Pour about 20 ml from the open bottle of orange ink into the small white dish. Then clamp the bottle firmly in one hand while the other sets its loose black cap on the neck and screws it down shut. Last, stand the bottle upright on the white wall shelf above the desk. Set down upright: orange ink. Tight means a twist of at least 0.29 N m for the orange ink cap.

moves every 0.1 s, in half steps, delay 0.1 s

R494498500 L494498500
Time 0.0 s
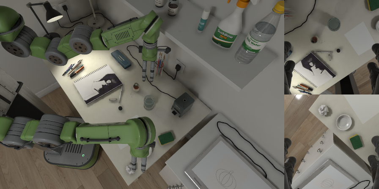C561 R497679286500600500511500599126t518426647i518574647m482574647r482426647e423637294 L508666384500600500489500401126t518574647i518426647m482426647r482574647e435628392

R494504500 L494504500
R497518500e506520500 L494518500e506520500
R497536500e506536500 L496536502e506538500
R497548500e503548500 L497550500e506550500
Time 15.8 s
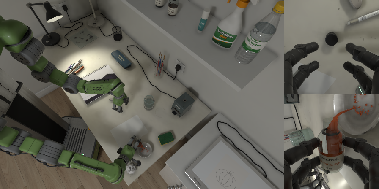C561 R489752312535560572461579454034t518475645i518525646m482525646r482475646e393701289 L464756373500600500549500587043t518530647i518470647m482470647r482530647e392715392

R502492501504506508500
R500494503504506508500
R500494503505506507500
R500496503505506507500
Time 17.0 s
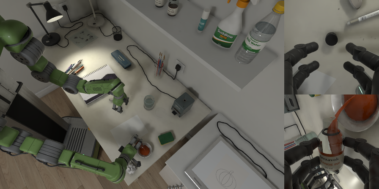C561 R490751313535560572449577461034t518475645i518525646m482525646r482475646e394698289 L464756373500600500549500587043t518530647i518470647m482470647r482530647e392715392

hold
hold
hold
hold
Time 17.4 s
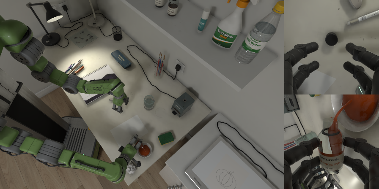C561 R490751313535560572449577461034t518475645i518525646m482525646r482475646e394698289 L464756373500600500549500587043t518530647i518470647m482470647r482530647e392715392

R497500500498498496500
R494502500496494492500
R491506498493488486500
R490508497490484481500
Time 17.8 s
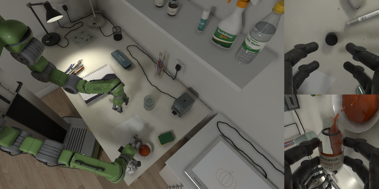C561 R489751313535560572455578457034t518475645i518525646m482525646r482475646e394699289 L464756373500600500549500587043t518530647i518470647m482470647r482530647e392715392

R491508495489480475500
R491506492488478471500
R491504492486476470500
R491502492483474470500
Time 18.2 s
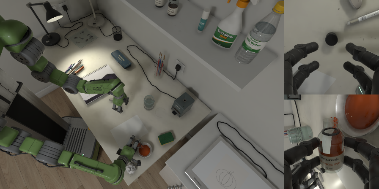C561 R487753311535559572482580443034t518475645i518525646m482525646r482475646e392702288 L464756373500600500549500587043t518530647i518470647m482470647r482530647e392715392

R491500492486474467500
R491500492488474464500
R488498493491474461500
R487496494492472457500
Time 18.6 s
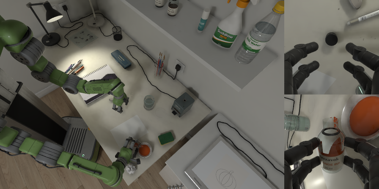C561 R486753310537557574509577436034t518475645i518525646m482525646r482475646e390705288 L464756373500600500549500587043t518530647i518470647m482470647r482530647e392715392

R488494495496472452500
R490494499497472451500
R492494501496474449500
R493492502497476448500
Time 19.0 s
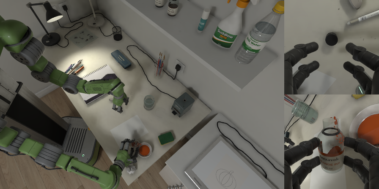C561 R484752309540546579547564439034t518475645i518525646m482525646r482475646e388709287 L464756373500600500549500587043t518530647i518470647m482470647r482530647e392715392

R497490503497478448500
R502490501497480448500
R507490504498482446500
R512490505498484446500
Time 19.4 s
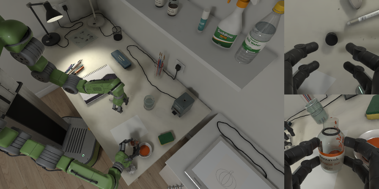C561 R485750310542530585578536449034t518475645i518525646m482525646r482475646e389712285 L464756373500600500549499587043t518530647i518470647m482470647r482530647e392715392

R515488504498486446500
R515486504497488448500
R513488506498492456500
R510488506497494469500
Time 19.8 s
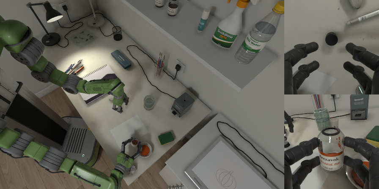C561 R489747311544517588589507455034t518475645i518525646m482525646r482475646e393713284 L464756373500600500549499587043t518530647i518470647m482470647r482530647e392715392

R505492504498496480500
hold
hold
hold
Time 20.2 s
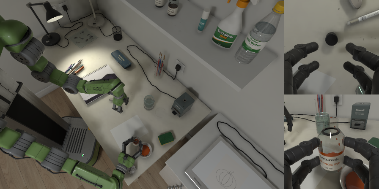C561 R489747311543515589590501456034t518475645i518525646m482525646r482475646e394713283 L464756373500600500549499587043t518530647i518470647m482470647r482530647e392715392

hold
hold
hold
hold
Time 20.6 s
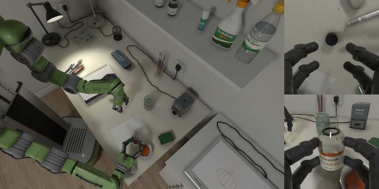C561 R489747311543515589590501456034t518475645i518525646m482525646r482475646e394713283 L464756373500600500549500587043t518530647i518470647m482470647r482530647e392715392

hold
hold
hold
hold
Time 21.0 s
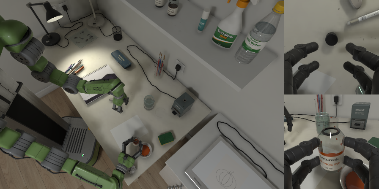C561 R489747311543515589590501456034t518475645i518525646m482525646r482475646e394713283 L464756373500600500549500587043t518530647i518470647m482470647r482530647e392715392

R494498516500498500500 L498512499t500498500i500503500m500503500r500497500
R491500532500496500500 L498528499t500491498i500512497m500512497r500488497
R486502554500494500500 L497536500t500497499i500503499m500503499r500497499
R483502570500490500500 L499534502498500499500t500491498i500512497m500512497r500488497
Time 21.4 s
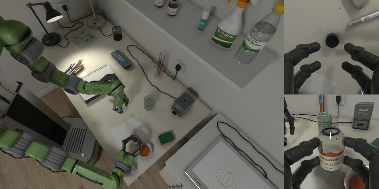C561 R487747319540515590591501459034t518475645i518525646m482525646r482475646e392714286 L464761373500600501549500587031t518525646i518477645m482477645r482523645e392718392

R480504585501488498500 L497528500t500503501i500495502m500495502r500505502
R478504591501488498500 L497520500t500500501i500498502m500498502r500502502
R475506594500488500500 L497516500
R477502593498488499500 L499514502t500498500i500502500m500502500r500498500
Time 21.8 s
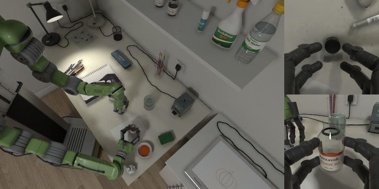C561 R483748335534515593594501466034t518475645i518525646m482525646r482475646e390717293 L464765373500600500549500587033t518524646i518476647m482476647r482524647e391720392

R479502584500488497500 L499510502i500505499m500505499r500495499
R479504574501490498500 Lt500491497i500515495m500515495r500485495
R485502555500492500500 Lt500496500i500503500m500503500r500497500
R489500538500494500500 Lt500493498i500509497m500509497r500491497
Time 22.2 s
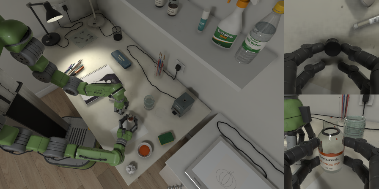C561 R479749352526515595596500473034t518475645i518525646m482525646r482475646e389718298 L464767373500600500549500587023t518521646i518481646m482484645r482516645e391721392

R495498519 Lt500486495i500520492m500516493r500483493
Lt500482492i500528487m500524488r500476488
R497498500 Lt500485494i500523490m500514494r500486494
Lt500481492i500526488m500513494r500487494
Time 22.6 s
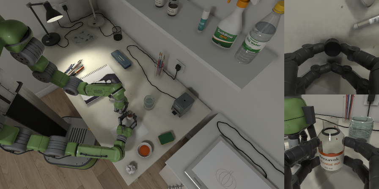C561 R479750353526515596597501474034t518475645i518525646m482525646r482475646e389718299 L464767373500600500549500587020t518519645i518483645m482494641r482505641e391721392

Lt500477490i500531485m500518491r500482491
Lt500473487i500536480m500523486r500477486
Lt500468483i500542473m500529480r500471480
Lt500468482i500544471m500530479r500470479
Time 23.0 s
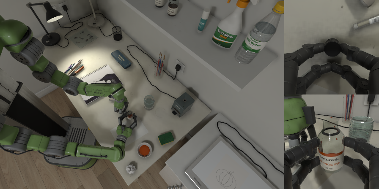C561 R479750353526515596597501474034t518475645i518525646m482525645r482475646e389718299 L464767373500600500549500587019t518518645i518483645m482495641r482505641e391721392

Lt500467481i500545470m500531478r500469478
hold
hold
hold
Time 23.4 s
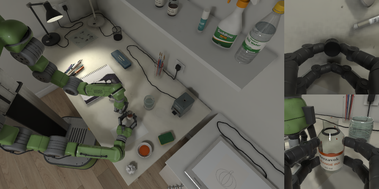C561 R479750353526515596597501474034t518475645i518525646m482525645r482475646e389718299 L464767373500600500549500587019t518518645i518483645m482495641r482505641e391721392

hold
L498480499
L497460500500496500500
L495442509496472499500
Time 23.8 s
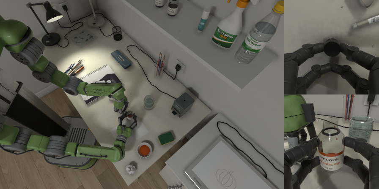C561 R479750353526515596597501474034t518475645i518525646m482525646r482475646e389718299 L464762373501600500546500589019t518518645i518483645m482495641r482505641e391719392

Re503502500 L493436518493444499500e499476510
Re503504500 L501428514492418501500e506462508
L515422504492402501500
L527420489492396504500
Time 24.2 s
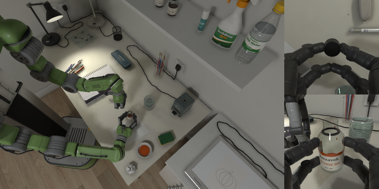C561 R479749353525515596597501474034t518475645i518525646m482525646r482475646e389718299 L465749375503600495497505600019t518518645i518483645m482495641r482505641e392713393

L535418480493396505500
L534418472495396506500
L533420467498396506500
L528428464500396506500
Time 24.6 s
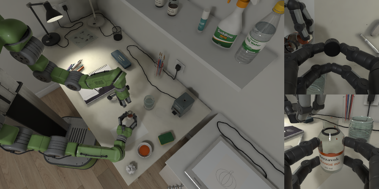C561 R479750353526515596597501474034t518475645i518525646m482525646r482475646e389719299 L473731369503600495423506564019t518518645i518483645m482495641r482505641e401701390

L526440459500398506500
L523462457502404507500
L520486457505414507500
L513510466505436504500
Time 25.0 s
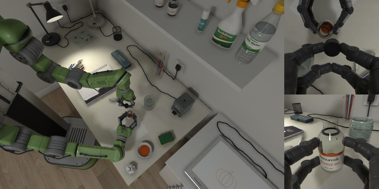C561 R479750353526515596597501474034t518475645i518525646m482525645r482475646e389719299 L478724361501600499401501511019t518518645i518483645m482495641r482505641e409691384

L507522480503460503500
L501528490500482500500
L498526499
L496516502
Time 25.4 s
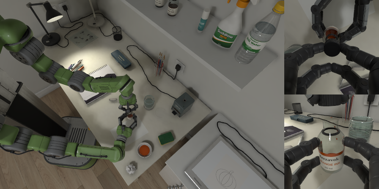C561 R479750353526515596597501474034t518475645i518525646m482525646r482475646e389719299 L479730358500600500400500492019t518518645i518483645m482495641r482505641e411695382

Le490466505
Le492462504
hold
L499500502
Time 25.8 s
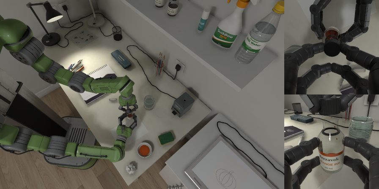C561 R479750353526515596597501474034t518475645i518525646m482525645r482475646e389719299 L479731358500600500400500492019t518518645i518483645m482495641r482505641e410696382

L500502503
L500504503
L500506503
Re503500500 L499506502e500498500
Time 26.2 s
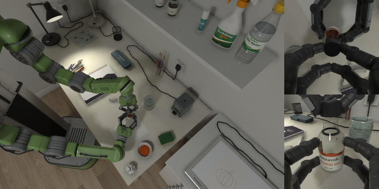C561 R479750353526515596597501474034t518475645i518525646m482525645r482475646e389719299 L479732359500600500400500492019t518518645i518483645m482495641r482505641e411697382

L497506500e500496500
L497506500e501500498
L497508500e501504498
L499508502
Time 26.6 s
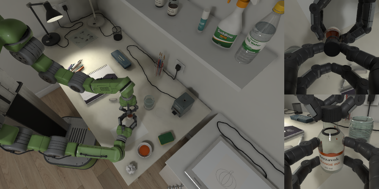C561 R479750353526515596597501474034t518475645i518525646m482525646r482475646e389719299 L479733359500600500400500492019t518518645i518483645m482495641r482505641e410696383

L497510500
R497498500 L497498500
Lt500468483
hold
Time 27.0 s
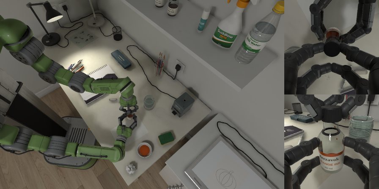C561 R479750353526515596597501474034t518475645i518525646m482525646r482475646e389719299 L479733359500600500400500492019t518518645i518483645m482495641r482505641e410696383

hold
hold
hold
L497498503
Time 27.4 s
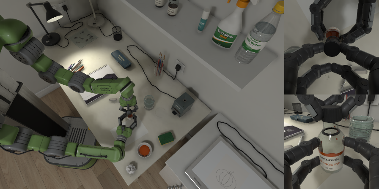C561 R479750353526515596597501474034t518475645i518525646m482525646r482475646e389719299 L479733359500600500400500492019t518518645i518483645m482495641r482505641e410696383

L497492503
L496486502
L496486502
hold
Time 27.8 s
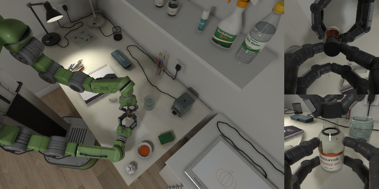C561 R479750353526515596597501474034t518475645i518525646m482525646r482475646e389719299 L479731359500600500400500492019t518518645i518483645m482495641r482505641e410695383

hold
hold
L498498499
Re503500500 L497500497e501492498
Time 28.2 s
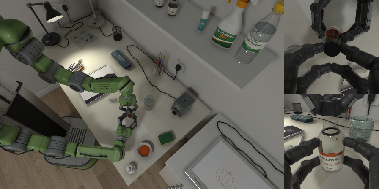C561 R479750353526515596597501474034t518475645i518525646m482525646r482475646e389719299 L479731359500600500400500492019t518518645i518483645m482495641r482505641e410695383

L497502497e502494501
L496504499e501498498
L497506500
L499506502
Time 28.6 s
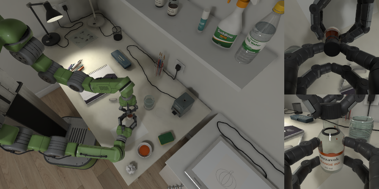C561 R479750353526515596597501474034t518475645i518525646m482525646r482475646e389719299 L479733358500600500400500492019t518518645i518483645m482495641r482505641e409694383

L499508502
L497508500
L497508500
L497506500
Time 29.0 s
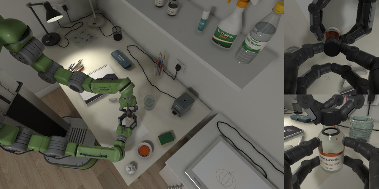C561 R479750353526515596597501474034t518475645i518525646m482525646r482475646e389719299 L479735358500600500400500492019t518518645i518483645m482495641r482505641e409696383

L499506502
L499506502
L497504500
L497504500
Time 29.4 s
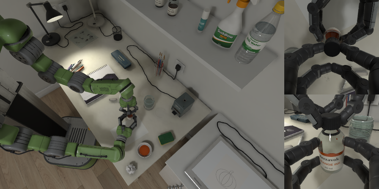C561 R479750353526515596597501474034t518475645i518525646m482525646r482475646e389719299 L479736358500600500400500492019t518518645i518483645m482495641r482505641e409697383

L497506500
R497498500 L497498500
hold
hold
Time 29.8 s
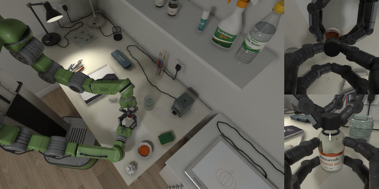C561 R479750353526515596597501474034t518475645i518525646m482525646r482475646e389719299 L479736358500600500400500492019t518518645i518483645m482495641r482505641e409697383

hold
hold
hold
L502498501500518500500
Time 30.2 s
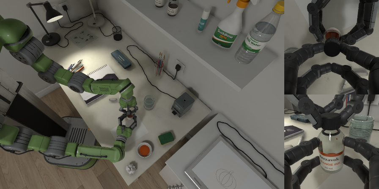C561 R479750353526515596597501474034t518475645i518525646m482525646r482475646e389719299 L479736358500600500400500493019t518518645i518483645m482495641r482505641e409697383

L504498501500542500500
L508500499500568500500
L513500498501586498500
L512500495501594498500
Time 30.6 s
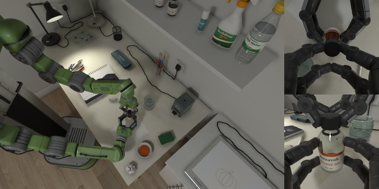C561 R479750353526515596597501474034t518475645i518525646m482525646r482475646e389719299 L481736358500600500410500543019t518518645i518483645m482495641r482505641e411694382

L509498492500596497500
L509498489498598499500
L507500488500598500500
Re503500500 L506500487500596500500e506474492
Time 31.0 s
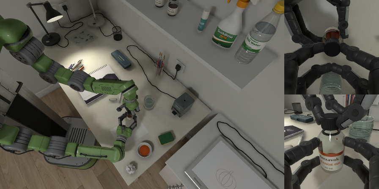C561 R479750353526515596597501474034t518475645i518525646m482525645r482475646e389719299 L483736356500600500458500591019t519518645i518483645m482495641r482505641e412690381

Re503502500 L502498486500596497500e502474494
L499498486500598497500
L496500486498598499500
L494498485498596499500
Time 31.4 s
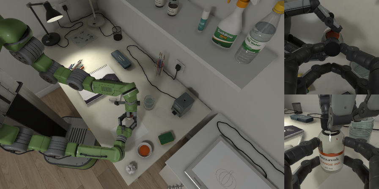C561 R479750353526515596597501474034t518475645i518525646m482525645r482475646e388720299 L484736353500600500527500596019t519518645i518483645m482495641r482505641e412686380

L493498486500596500500
L490500487501598498500
L488500490500598500500
L485500493498598499500
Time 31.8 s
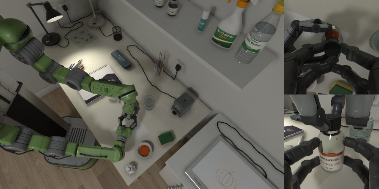C561 R479750353526515596597501474034t518475645i518525646m482525646r482475646e388720299 L482736350500600500582500557019t519518645i518483645m482495641r482505641e411683379

L484498494498598499500e493498499
L483498496500598500500e493506499
L483500499500598500500
L483498501500596500500e490502502
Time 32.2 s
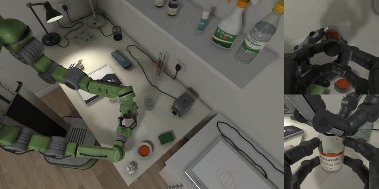C561 R479750353526514596597501474034t518475645i518525646m482525646r482475646e388720299 L479736349500600500600500490019t519518645i518483645m482495641r482505641e408683379

L483500504500596500500e489502504
L484500507500598500500e492506504
L485500508500598500500e490504505
L488500511498598499500e492504506
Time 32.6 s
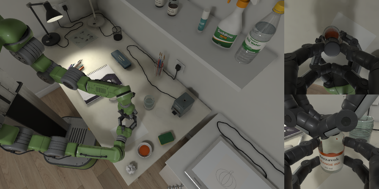C561 R479750353526514596597501474034t518475645i518525645m482525646r482475646e388720299 L476737351500600500570500429019t519518645i518483645m482495641r482505641e406684380

L490498512498598499500e492504506
L493498515500598500500e494504508
L494500516500598500500e498502506
L497500516500598500500e498500506
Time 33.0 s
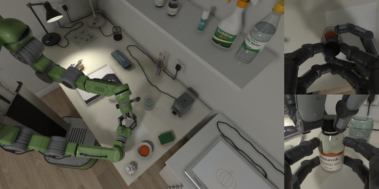C561 R479750353526515595596501474034t518475646i518525645m482525645r482475646e388720299 L475736353500600500517500402019t519518645i518483645m482495641r482505641e404685382

L498500514500592500500e498502506
L498498509500560500500
L496498505500526500500
hold
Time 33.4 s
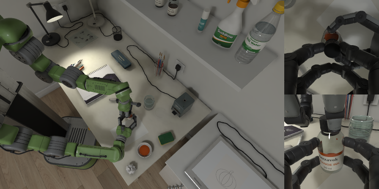C561 R479750353527515595596500473034t518474646i518524645m482525645r482474646e388720299 L475736355500600500474500403018t520517645i518483645m482495641r482505641e404685383

hold
Rt500535483i500455475m500454474r500548472
L497498500500500500500
hold
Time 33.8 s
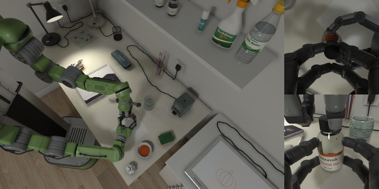C561 R478750353526514595596500474034t518474646i518524645m482525645r482474646e388720299 L475736355500600500474500404016t520516645i518484645m482495641r482505641e404685383

Li501544470
Li501544470
Lt499473486i501539476m500527482r500473482
Lt499488496i501518493m500512494r500488494
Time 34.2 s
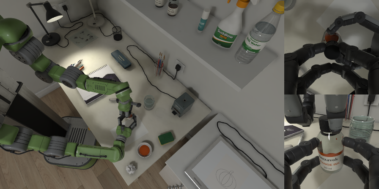C561 R478750353526514595597500474034t518474646i518524645m482525645r482474646e388720299 L475736355500600500474500404016t520517645i518484645m482495641r482505641e404685383

Lt500501500i500500501m500499500r500501500
Lt500501500i500499500m500498500r500502500
Lt500501499i500499499m500497499r500503499
Lm500498500r500502500
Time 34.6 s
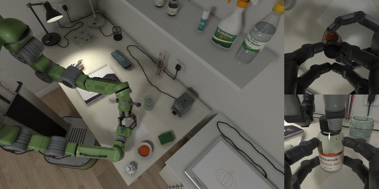C561 R479750353526515596597500474034t518474646i518524645m482525645r482474646e388720299 L475736355500600500473500404023t520520646i518481646m482492641r482508641e404684383

Lt500500499
Lt500502500i500499500m500498501r500502501
Lm500498500r500502500
Lt499502500i500499500
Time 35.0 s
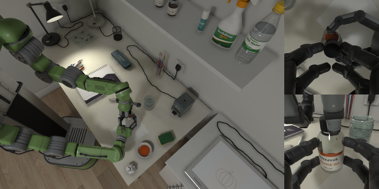C561 R479750353526515596597500474034t518474646i518524645m482525645r482474646e388719299 L475736355500600500474500404025t520521645i518480645m482490642r482509642e404684383

Lt500501500i500499500
Lt499503501i500496500m500490503r500510503
Li500495501m500488504r500513504
Lt499503501m500488504r500513504
